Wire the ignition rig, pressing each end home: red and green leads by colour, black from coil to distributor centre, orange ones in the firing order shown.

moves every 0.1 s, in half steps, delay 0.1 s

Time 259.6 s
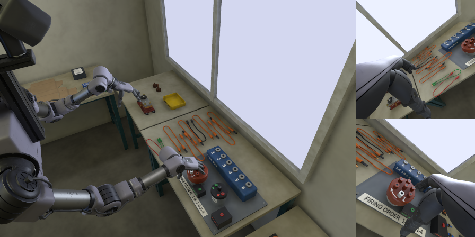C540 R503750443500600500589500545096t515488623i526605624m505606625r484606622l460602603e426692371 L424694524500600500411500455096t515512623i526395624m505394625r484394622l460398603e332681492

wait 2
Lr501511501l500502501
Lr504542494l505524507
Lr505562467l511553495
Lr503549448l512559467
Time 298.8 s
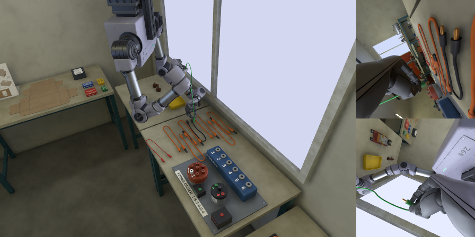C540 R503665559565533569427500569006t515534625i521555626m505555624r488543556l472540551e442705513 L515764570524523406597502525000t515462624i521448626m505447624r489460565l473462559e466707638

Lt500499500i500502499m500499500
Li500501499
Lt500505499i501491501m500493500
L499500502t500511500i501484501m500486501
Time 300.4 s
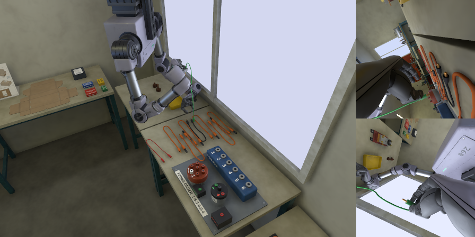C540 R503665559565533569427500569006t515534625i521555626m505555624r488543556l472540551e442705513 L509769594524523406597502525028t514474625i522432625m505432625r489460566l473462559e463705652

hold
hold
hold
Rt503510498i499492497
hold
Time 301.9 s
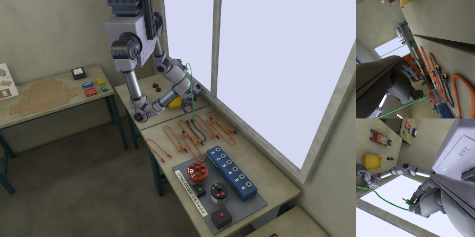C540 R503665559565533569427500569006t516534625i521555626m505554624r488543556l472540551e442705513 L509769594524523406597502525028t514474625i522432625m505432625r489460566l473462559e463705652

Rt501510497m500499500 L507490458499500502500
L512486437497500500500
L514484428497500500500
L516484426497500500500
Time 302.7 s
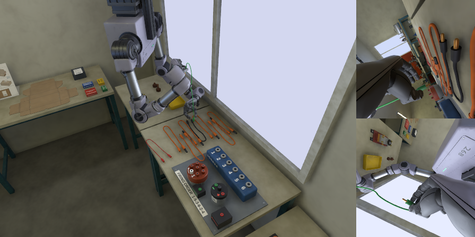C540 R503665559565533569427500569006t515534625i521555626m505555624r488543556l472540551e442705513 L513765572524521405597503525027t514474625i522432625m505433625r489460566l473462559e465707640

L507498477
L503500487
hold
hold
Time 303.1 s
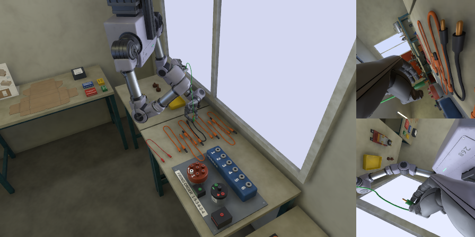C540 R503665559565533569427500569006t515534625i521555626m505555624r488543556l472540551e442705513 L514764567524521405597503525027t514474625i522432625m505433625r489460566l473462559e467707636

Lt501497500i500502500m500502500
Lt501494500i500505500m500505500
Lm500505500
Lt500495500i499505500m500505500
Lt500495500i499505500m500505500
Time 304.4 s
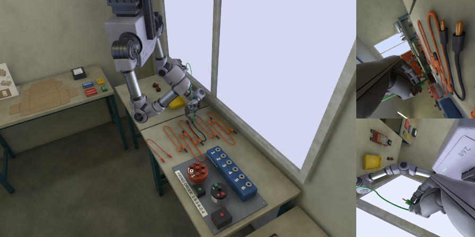C540 R503665559565533569427500569006t515534625i521555626m505555624r488543556l472540551e442705513 L514764567524521405597503526007t515463624i521441626m505442625r489460564l473462557e467707636

Lt501489497r500500497l500500498
Lr500500497l500500498
Lm500506497r500500497l500500498
hold
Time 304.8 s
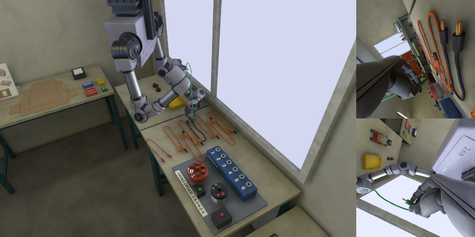C540 R503665559565533569427500569006t515534625i521555626m505555624r488543556l472540551e442705513 L514764567524521405597503526007t515464625i521442626m505443625r489460560l473462555e467707636

Lr500499498l500499498
hold
R500504500 L500498500498500499500
R506520502500500497500 L505482497497496497500r500499498l500499498
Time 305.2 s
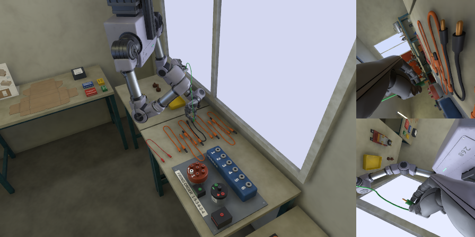C540 R503665559565533569427500569006t515534625i521555626m505555624r488543556l472540551e442705513 L514764567524521405597503526007t515464625i521442626m505443625r488459557l473461553e467707636

R510542506502500494500 L512464495495492493500
R515566510504502493500 L516442493493488489500
R516582512503502490500 L518428492490484487500
R518592513503502487500 L519420490490482487500
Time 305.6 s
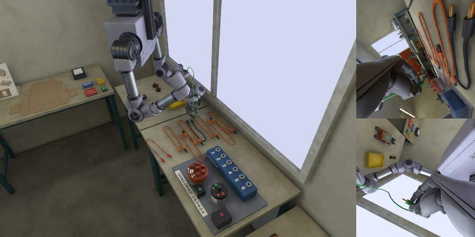C540 R505673560566530569427502569006t515534625i521555626m505555624r488543556l472540551e435706517 L517757566530517406595500530007t515464625i521442626m505443625r488458556l472461551e462707637

R518590513503504487500t502511497i499491497m500498499 L519420490490482487500
R515578513502504489500t502512496i499490496m500497499 L518428492491482489500
R514570512502502491500t502513496 L515438492491484489500
R509552508501502493500 L511454496494490492500
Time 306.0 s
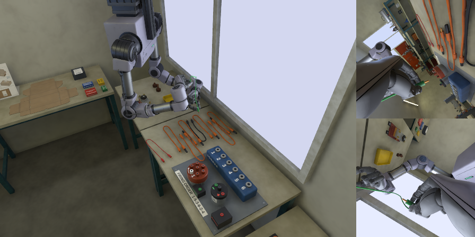C540 R509692563570521568429507570006t515534625i521555626m505554624r488543556l472540551e424707524 L521740565544507410590493543007t515464625i521442626m505443625r488458556l472461551e453707638

R508538507500502494500t502511497i499491497m500499500 L508466497495492493500
R502520504500502497500t502510497i499492497 L504480498
hold
hold
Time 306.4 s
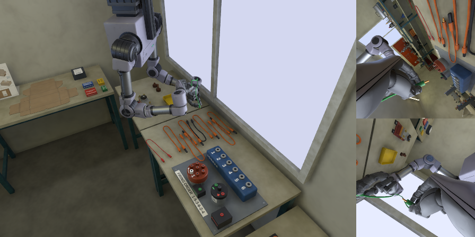C540 R510699564571518568430508571006t516534625i521555626m505554624r488543556l472540551e421706528 L523733564548503412587491548007t515464625i521442626m505443625r488458556l472461551e449707638

hold
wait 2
B503497499
B507492496
B513486493
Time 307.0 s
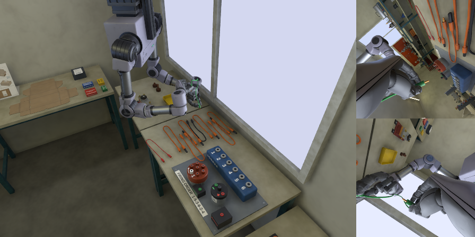C540 R510699564571519568430508571006t516534625i521555626m505554624r488543556l472540551e421706527 L523733564548503412587491548007t515464625i521442626m505443625r488458556l472461551e449707637

B519480490
B525474487
B529468485
R501500498 B534463483
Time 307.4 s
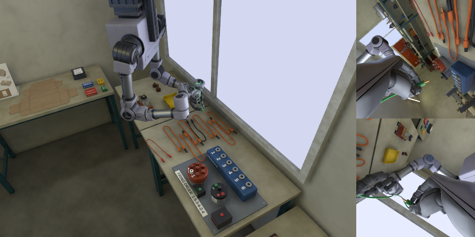C540 R515699553573519566432508573006t516534625i521555626m505554624r488543556l472540551e425706519 L528733553546503411589491545007t515464625i521442626m505443625r488458556l472461551e456707628

B537459481
B541454478
B544451476
B547447475
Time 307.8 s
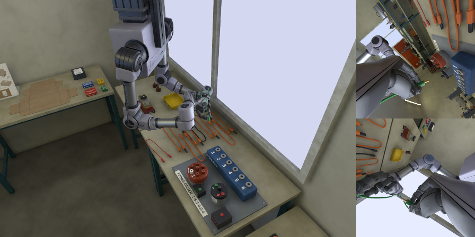C540 R523699530577518562436508577006t516534625i521555626m505554624r488543556l472540551e432706500 L536733528541503409591491541007t515464625i521442626m505443625r488458556l472461551e468707607

B549445474
B550444473
B551443473
B552443473
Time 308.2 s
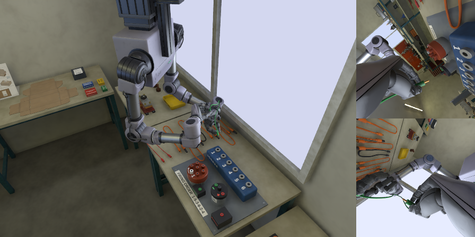C540 R533699497581519556442508581006t516534625i521555626m505554624r488543556l472540551e439706474 L545733495534503406594491534007t515464625i521442626m505443625r488458556l472461551e483707579

B551443473
B549445474
B547447475
B545449476
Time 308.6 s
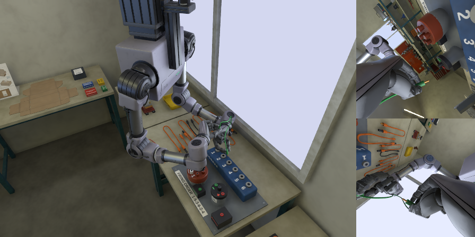C540 R540699462585519550448508585006t516534625i521555626m505554624r488543556l472540551e445706447 L552733459527503404596491527007t515464625i521442626m505443625r488458556l472461551e497707547

Rt501510497m500498499 B543453477
Lt502488496m500505498r500499500l500499500 B540456479
B536461481
B531466484
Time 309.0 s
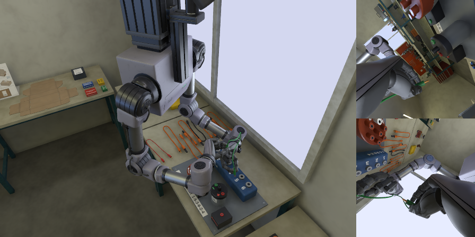C540 R544699432588519544454508588006t515534625i521555626m505554624r488543556l472540551e448706423 L556733428521503402598491520007t515464625i521442626m505443625r488458556l472460551e507707520

B526471486
B521476489
B516483491
B511489494
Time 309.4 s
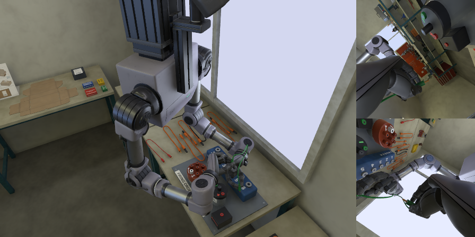C540 R546699413590519540458508590006t515534625i521555626m505554624r488543556l472540551e449706408 L557733408517503401598491516006t516464625i521442626m505443625r488457556l472460551e512707502

B505495497
hold
hold
hold
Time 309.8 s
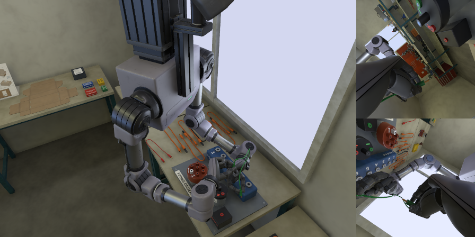C540 R546699408590519539459508591006t515534625i521555626m505554624r488543556l472540551e449706404 L557733403515503401598491515006t516464625i521442626m505443625r488457556l472460551e513707498

hold
R487514510503498497500 L500496513502496501500
R470532519507496495500 L497492529500494503500
R451550532511494493500 L492488546500490506500
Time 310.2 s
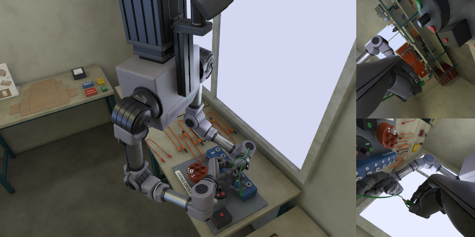C540 R545699409590518540458508591006t515534625i521555626m505554624r488543556l472540551e449706405 L558733404516503401598491516006t516464625i521442626m505443625r488457556l472460551e513707499

R441560539512494492500 L490484555502488507500
R434568543513492490500 L487480558503486505500
R428574547515492489500 L479478558502484507500
R431578546515494489500 L464484554502484507500
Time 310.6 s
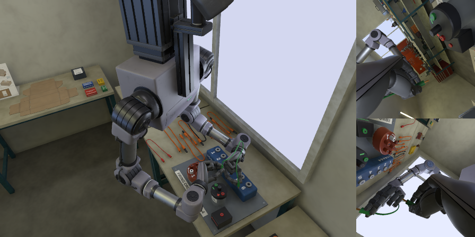C540 R534711416589509545455503589006t515534625i521555626m505554624r488543556l472540551e437703412 L556730415524506403597495523006t516464625i521442626m505443625r488457556l472460551e507705509

R435584545512496492500 L454494547502486507500
R448590539510498495500 L449512541505488507500
R459596533507500498500t502512497i499491497m500498499 L452530535508488509500
R470602532504500501500t502513496m500497498 L451546532511490509500
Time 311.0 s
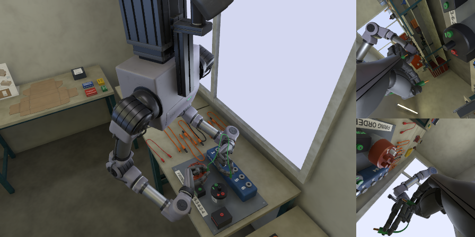C540 R521727425588499548452498588006t515534625i521555626m505554624r488543556l472540551e429700419 L548729425533510406594499533006t516464625i521442626m505443625r488457556l472460551e494699520

R475604532503500503500i499490496 L454556529512490508500
R484598528502502504500t502513496 L461558524512490508500
R486594525500502506500 L466556518512490508500
R489580519 L477550512510492506500
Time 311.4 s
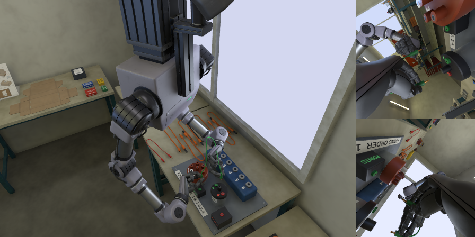C540 R516746431588497548452495588005t515534625i521555626m505554624r488543556l472540551e432701419 L540738430539518409592501539006t516464625i521442626m505443625r488457556l472460551e485694522

R494570513499500504500 L486542507509492505500
R496554507498502506500 L493534502507494504500
R498540506 L496526502506494502500
R497520503 L499514502504496501500
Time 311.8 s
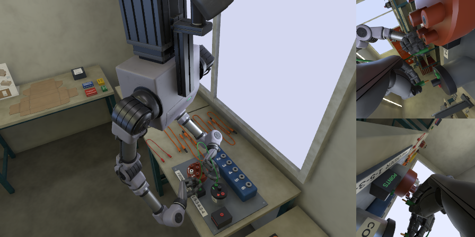C540 R514763434589500546454493588005t515534625i521555626m505554623r488543556l472540551e438703416 L536749433543526414589502545006t516464625i521442626m505443625r488457556l472460551e482693521

R500508500t502510497i499492497m500499500
hold
hold
hold
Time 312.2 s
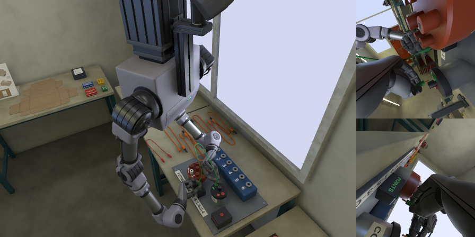C540 R513765435589501546454493589006t515534625i521555626m505554624r488543556l472540551e440704415 L535751433545528415588502547006t516464625i521442626m505443625r488457556l472460551e482693521

hold
R500502500
R502504501502500501500
R502506501503500503500
R504508501504500501500
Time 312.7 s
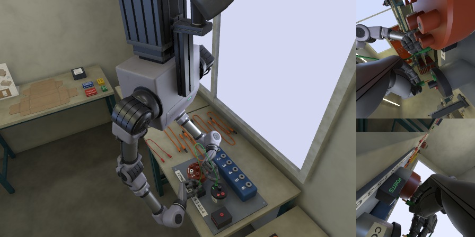C540 R513766435589501546454493589006t515534625i521555626m505554624r488543556l472540551e440704415 L535751433545528415588502547006t516464625i521442626m505443625r488457556l472460551e482693521

R503508500504500501500
R503508500
R499508502
R500510500
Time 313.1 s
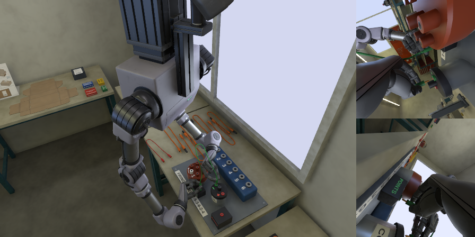C540 R514767435589501546454490588006t515534625i521555626m505554624r488543556l472540551e442705414 L535751433545528415588502547006t516464625i521442626m505443625r488457556l472460551e482693521

R500510500
R500510500
R498508499
hold
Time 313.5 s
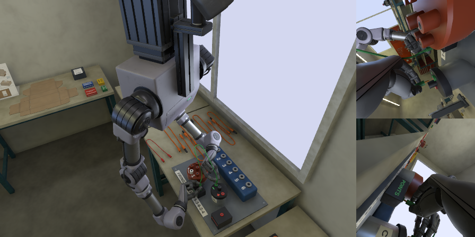C540 R514769435589501546454490588006t515534625i521555626m505554624r488543556l472540551e444705413 L535751433545528415588502547006t516464625i521442626m505443625r488457556l472460551e482693521

Rt503511497
Rt503513497i499491497m500498499
Rt503514496m500497499
R500500500i499490496
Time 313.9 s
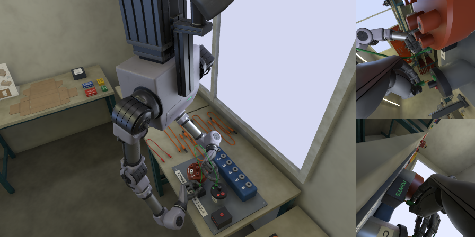C540 R514770435589501546454490588006t515534625i521555626m505554624r488543556l472540551e444705412 L535751433545528415588502547006t516464625i521442626m505443625r488457556l472460551e482693521

Rt503513496
hold
hold
R500500500
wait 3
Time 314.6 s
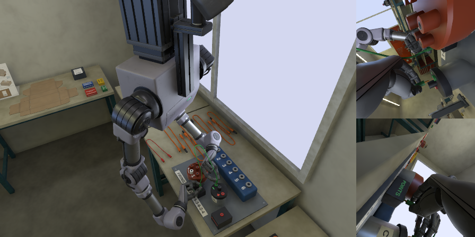C540 R514770435589501546454490588005t515534625i521555626m505554624r488543556l472540551e444705413 L535751433545528415588502547006t516464625i521442626m505443625r488457556l472460551e482693521

Rt502509497i499493497m500498499
Rt500503499i500498499m500499499
Rt500499500i500501500m500501500
hold
Ri500501500m500501500
Rt500499500i500501500m500502500
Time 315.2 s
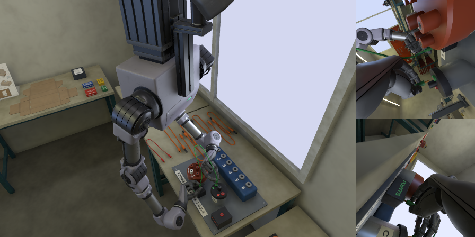C540 R514770435589501546454490588008t515532625i521556626m505555624r488543556l472540551e444705413 L535751433545528415588502547006t516464625i521442626m505443625r488457556l472460551e482693521

Rt500497500i500503500m500504500
Rt500496500i501506500m500506501r500499503l500499503
Rt500498499r500499505l501498505
Rt500501499r500499505l501498506
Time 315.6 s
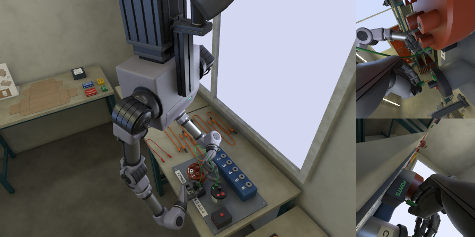C540 R514770435589501546454490588013t515530625i521559626m505558624r488543556l472540551e444705413 L535751433545528415588502547006t516464625i521442626m505443625r488457556l472460551e482693521

Rr500499505
R502500501t500502500i500500499r500499504l500499503
R503502503t500503500i500496499m500499500r500498504l500500502
Rt500505500i499494500m500496501r500499503
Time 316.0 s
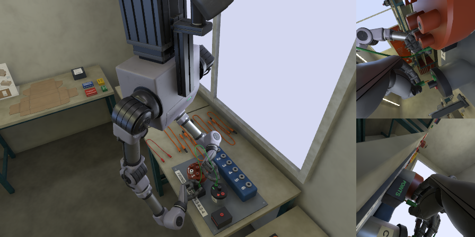C540 R514770435589501546454490588016t515531624i522563626m505561625r489541563l473538558e444705413 L535751433545528415588502547006t516464625i521442626m505443625r488457556l472460551e482693521

Rt500505500i500496500l500500501
Rt500500499i500495500m500495500
Rt500499500i499494500m500499500
Rt500506498i500498499m500498498
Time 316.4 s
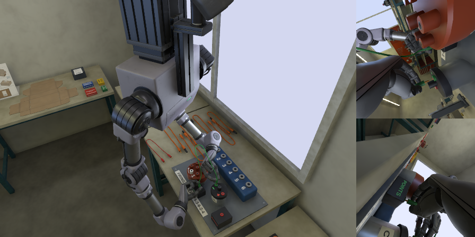C540 R514770435589501546454490588010t515533625i521558626m505558626r489540566l473538560e444705413 L535751433545528415588502547006t516464625i521442626m505443625r488457556l472460551e482693521

Rt501514496i500497498m500496498r500500497l500500498
Rt502520494i500495497m500493497
Ri499493497m500492496r500500497l500500497
R499500502i499492497r500500497
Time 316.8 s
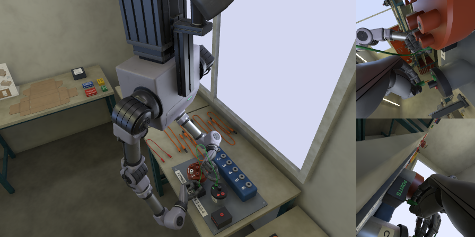C540 R514770435589501546454490588007t515535624i521557625m505557625r489540564l473538558e444705413 L535751433545528415588502547006t516464625i521442626m505443625r488457556l472460551e482693521

Rr500500497l500500498
Rr500500497l500500498
Rr500501497l500500498
hold
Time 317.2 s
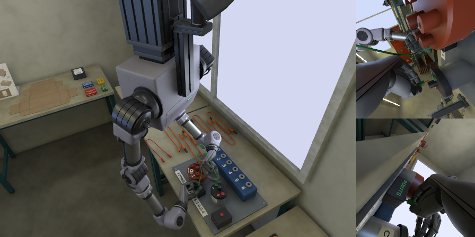C540 R514770435589501546454490588007t514535624i521557625m505557625r489540560l473538555e444705413 L535751433545528415588502547006t516464625i521442626m505443625r488457556l472460551e482693521

Rr500501497l500501498
Rt503521492i499490496m500490495r500501498l500501498
R499506502t504529487i499486494m500487493
R497510500t505530486m500486493r500501499l500501498
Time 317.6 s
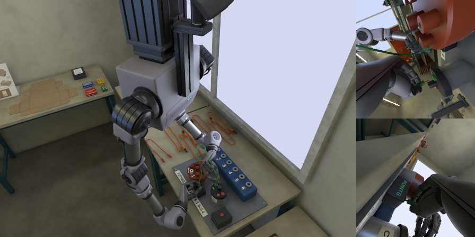C540 R514770435589501546454490588006t514535624i521556625m505557625r488542557l473538553e444705413 L535751433545528415588502547006t516464625i521442626m505443625r488457556l472460551e482693521

R497512500i499486494
R497512500t505530486l500501499
R497510500
R496510499
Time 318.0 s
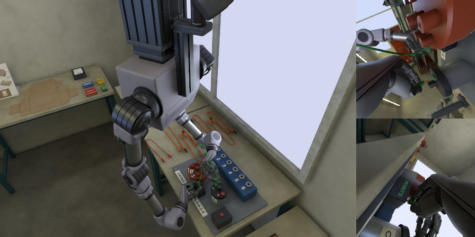C540 R515771435589500546454490588005t513536624i521556625m505557625r488543556l472539551e446705412 L536751433545528415588502547006t516464625i521442626m505443625r488457556l472460551e482693521

hold
R494510498
R494512498
hold
hold
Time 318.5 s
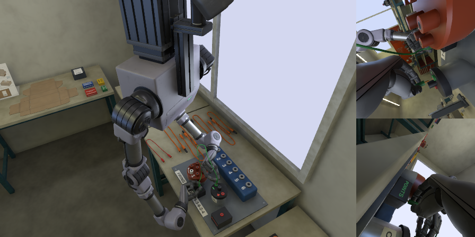C540 R515771436589500546454490588005t512537624i521556625m505558625r488543556l472540551e447706411 L536751433545528415588502547006t516464625i521442626m505443625r488457556l472460551e482693521

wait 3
R497510495
R497512495
R497512495 L498500499
hold
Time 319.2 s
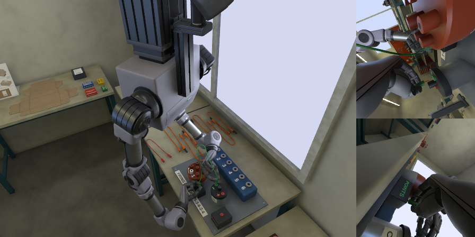C540 R515772435589500546454490588006t512537623i521557625m505558625r488543556l472540551e447706411 L536751433545528415588502547006t516464625i521442626m505443625r488457556l472460551e482693521

R495512496
hold
hold
hold
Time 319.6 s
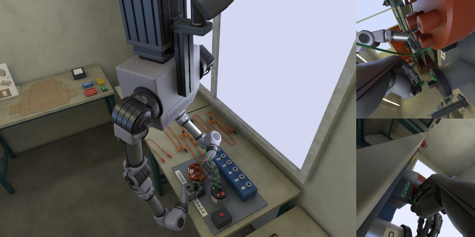C540 R515772435589500546454490588006t512537623i521557625m505558625r488543556l472540551e448706410 L536751433545528415588502547006t516464625i521442626m505443625r488457556l472460551e482693521

hold
R495510496
hold
hold
R494510498
